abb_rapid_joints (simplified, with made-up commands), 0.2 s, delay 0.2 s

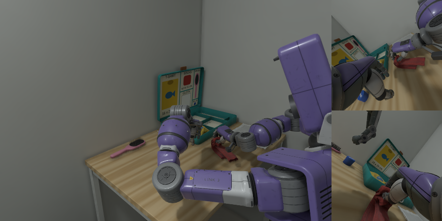R joints 126 25 -102 115 7 -94 98, 622 -24 60, 64 -11 -76, 77 -2 64, 3, tips 16 41 123, 21 59 126, 4 59 125, -13 53 122. L joints 110 51 -51 100 92 -71 -11, 583 142 122, 10 -14 -99, -57 81 -17, 39, tips 15 -20 124, 21 -74 125, 4 -74 125, -13 -75 122. Torso joints 247. Base. Camera -159 661 581, 85 -42 -33, -45 -89 -2
T_ROB_R: MoveAbsJ [125.7,25.1,-102.0,115.2,7.4,-93.7,98.0], v10, fine, tool0;
T_ROB_R: g_MoveTo 3.1;
T_ROB_R: Set_thumb [15.7,40.8,122.9];
T_ROB_R: Set_index [20.5,59.1,125.5];
T_ROB_R: Set_middle [4.3,58.7,125.3];
T_ROB_R: Set_ring [-12.6,53.3,121.7];
T_ROB_L: MoveAbsJ [110.3,50.6,-51.0,99.6,91.6,-70.8,-10.8], v10, fine, tool0;
T_ROB_L: g_MoveTo 39.4;
T_ROB_L: Set_thumb [14.6,-19.7,124.0];
T_ROB_L: Set_index [21.1,-74.0,125.3];
T_ROB_L: Set_middle [3.9,-74.1,125.3];
T_ROB_L: Set_ring [-12.5,-74.7,121.7];
Set_torso [246.5];
Set_base [0.0,0.0,0.0];

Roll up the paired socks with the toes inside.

T_ROB_R: MoveAbsJ [124.5,24.4,-102.8,110.3,4.1,-90.6,97.9], v100, fine, tool0;
T_ROB_R: g_MoveTo 0.0;
T_ROB_R: Set_thumb [16.7,49.5,119.7];
T_ROB_R: Set_index [20.1,50.1,122.5];
T_ROB_R: Set_middle [4.5,54.7,123.6];
T_ROB_R: Set_ring [-12.6,53.6,121.6];
T_ROB_L: g_MoveTo 39.5;
T_ROB_L: Set_thumb [14.7,-20.1,124.0];
T_ROB_L: Set_index [21.0,-73.3,125.3];
T_ROB_L: Set_middle [4.0,-74.2,125.3];
T_ROB_L: Set_ring [-12.5,-74.8,121.6];
Set_base [0.1,0.1,0.0];
